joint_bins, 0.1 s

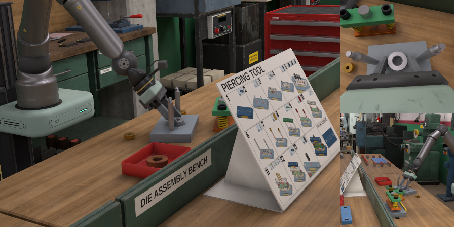R joints -146 -34 -146 119 -47 -4 14, 608 6 45, 59 25 -77, 39 -92 0, 55. Torso joints 520. Base. Camera 1499 -1366 552, -53 80 -29, 84 54 -5

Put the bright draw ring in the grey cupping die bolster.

128 128 128 128 128 128 128 156 128 128 128 128
